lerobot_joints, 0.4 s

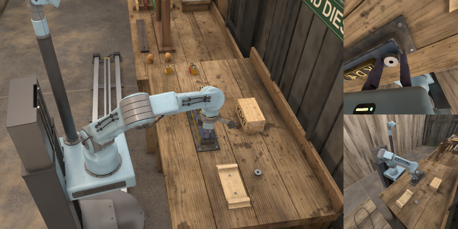R joints 66 40 75 108 -64 79 -155, 492 -125 72, 0 0 -100, -39 -92 0, 36. Torso joints 398. Base. Camera 82 -1012 1084, 21 70 -68, 96 -28 0
{"j1.pos": 66.4, "j2.pos": 39.6, "j3.pos": 75.1, "j4.pos": 108.2, "j5.pos": -64.4, "j6.pos": 78.9, "j7.pos": -155.3, "grip.pos": 50, "t1.pos": 398.2, "forward.pos": 0.0, "left.pos": 0.0, "turn_left.pos": 0.0}

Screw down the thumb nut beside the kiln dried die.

{"j1.pos": 65.6, "j2.pos": 39.6, "j3.pos": 74.9, "j4.pos": 108.0, "j5.pos": -64.4, "j6.pos": 78.9, "j7.pos": -154.8, "grip.pos": 0, "t1.pos": 398.2, "forward.pos": 0.0, "left.pos": 0.0, "turn_left.pos": 0.0}
